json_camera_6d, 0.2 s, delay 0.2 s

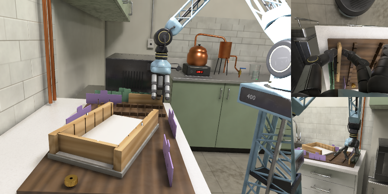R 66 -12 1064, -6 98 20, 0 20 -98, 8, tips 0 -17 175, 30 124 157, 0 14 178, -30 124 157. Camera 331, 6 -96 -26
{"arm": {"position": [0.066, -0.012, 1.064], "rotation": [0.998, 0.058, 0.016, 0.005, 0.200, -0.980], "gripper": 0.008, "thumb": [0.000, -0.017, 0.175], "index": [0.030, 0.124, 0.157], "middle": [0.000, 0.014, 0.178], "ring": [-0.030, 0.124, 0.157]}}

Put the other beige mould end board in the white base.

{"arm": {"position": [0.066, -0.015, 1.063], "rotation": [0.998, 0.058, 0.016, 0.005, 0.200, -0.980], "gripper": 0.000, "thumb": [0.000, 0.006, 0.165], "index": [0.030, 0.111, 0.168], "middle": [0.000, -0.021, 0.159], "ring": [-0.030, 0.112, 0.167]}}
